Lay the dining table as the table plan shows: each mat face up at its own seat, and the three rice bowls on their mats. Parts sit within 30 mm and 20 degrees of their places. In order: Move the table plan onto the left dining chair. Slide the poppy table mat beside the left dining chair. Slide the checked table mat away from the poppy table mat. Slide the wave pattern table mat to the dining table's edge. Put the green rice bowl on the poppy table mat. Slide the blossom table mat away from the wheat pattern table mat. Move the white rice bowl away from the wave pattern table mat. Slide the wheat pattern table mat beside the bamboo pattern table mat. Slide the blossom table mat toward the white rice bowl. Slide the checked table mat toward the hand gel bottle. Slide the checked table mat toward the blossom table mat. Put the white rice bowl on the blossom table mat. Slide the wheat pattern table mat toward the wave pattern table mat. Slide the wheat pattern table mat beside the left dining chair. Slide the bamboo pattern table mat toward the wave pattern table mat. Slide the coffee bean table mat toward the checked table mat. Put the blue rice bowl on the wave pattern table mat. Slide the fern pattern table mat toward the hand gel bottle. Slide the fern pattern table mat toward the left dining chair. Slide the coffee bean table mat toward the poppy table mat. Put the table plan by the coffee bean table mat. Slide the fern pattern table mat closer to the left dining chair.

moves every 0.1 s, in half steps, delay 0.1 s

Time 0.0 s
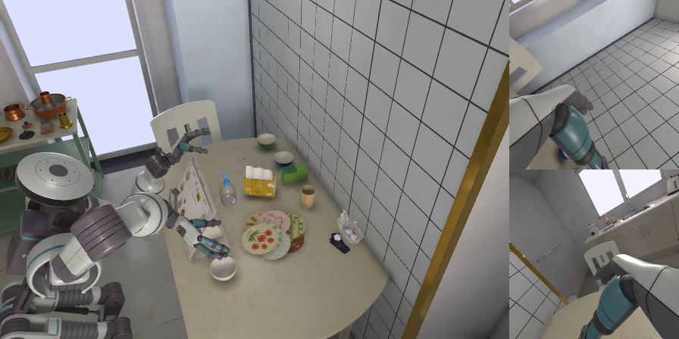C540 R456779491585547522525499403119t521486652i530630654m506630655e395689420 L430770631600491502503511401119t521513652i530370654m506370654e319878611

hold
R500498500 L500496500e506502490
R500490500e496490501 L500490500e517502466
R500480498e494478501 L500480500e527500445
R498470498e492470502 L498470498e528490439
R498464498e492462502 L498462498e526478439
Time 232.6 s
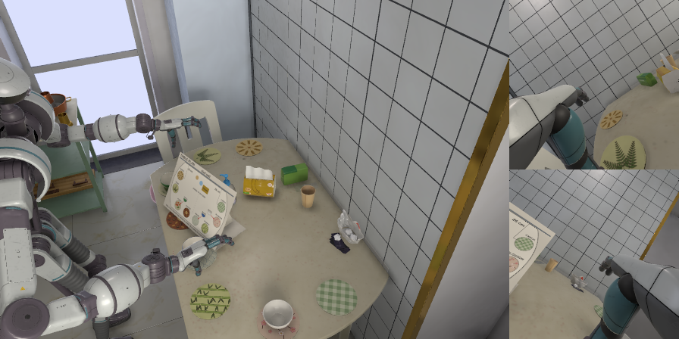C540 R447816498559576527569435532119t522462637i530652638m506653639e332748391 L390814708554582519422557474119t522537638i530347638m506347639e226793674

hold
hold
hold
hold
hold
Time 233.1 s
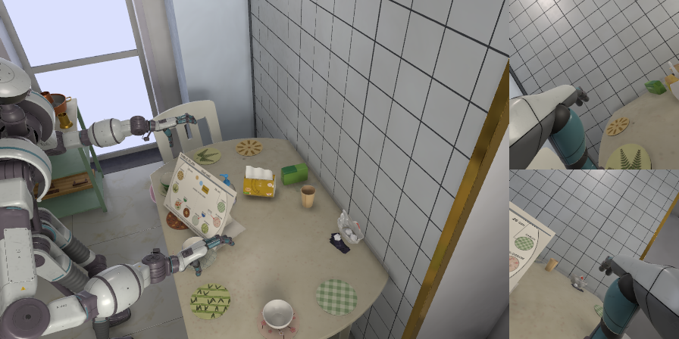C540 R447816498559576527569435532119t522462637i530652638m506653639e332748391 L388812708558579521426562473119t522537638i530347638m506347639e225795671

hold
hold
hold
hold
hold
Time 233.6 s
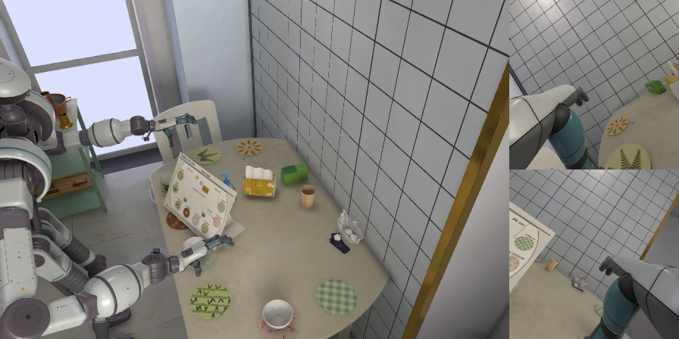C540 R447817498559576527569435532119t522462637i530652638m506653639e332748391 L388812708558579521426562473119t522537638i530347638m506347639e225795671

hold
hold
hold
hold
hold
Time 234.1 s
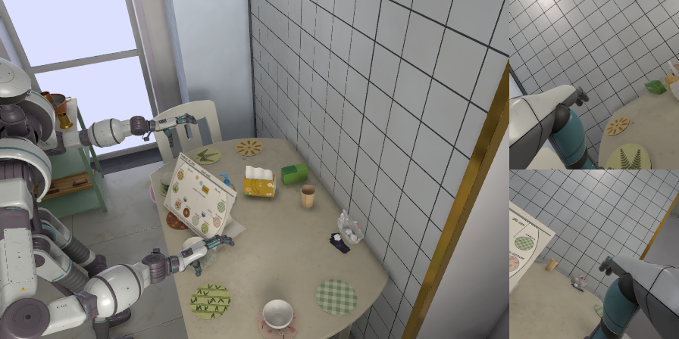C540 R447817498559576527569435532119t522462637i530652638m506653639e332748391 L388812708558579521426562473119t522537638i530347638m506347639e224795671

done
